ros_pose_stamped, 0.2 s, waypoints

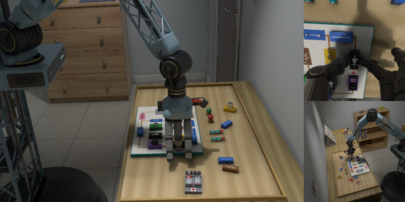R 655 -338 49, 0 0 -100, -5 -100 0, 19, tips 0 -22 176, 30 95 176, 0 21 178, -30 108 170. Base. Camera 578 -1379 708, -1 90 -43, 100 -2 -6
pose: {position: {x: 0.6547, y: -0.3376, z: 0.0490}, orientation: {x: 1.000, y: -0.025, z: 0.001, w: 0.002}}
gripper: {position: 0.0194}
thumb: {thumb_x: 0.0000, thumb_y: -0.0219, thumb_z: 0.1757}
index: {index_x: 0.0303, index_y: 0.0947, index_z: 0.1760}
middle: {middle_x: 0.0000, middle_y: 0.0208, middle_z: 0.1778}
ring: {ring_x: -0.0303, ring_y: 0.1082, ring_z: 0.1701}
base: {forward: 0.0000, left: 0.0000, turn_left: 0.000}

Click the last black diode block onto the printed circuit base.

pose: {position: {x: 0.6551, y: -0.3368, z: 0.0568}, orientation: {x: 1.000, y: -0.025, z: 0.000, w: 0.006}}
gripper: {position: 0.0266}
thumb: {thumb_x: 0.0000, thumb_y: -0.0269, thumb_z: 0.1757}
index: {index_x: 0.0303, index_y: 0.0967, index_z: 0.1750}
middle: {middle_x: 0.0000, middle_y: 0.0258, middle_z: 0.1778}
ring: {ring_x: -0.0303, ring_y: 0.1093, ring_z: 0.1691}
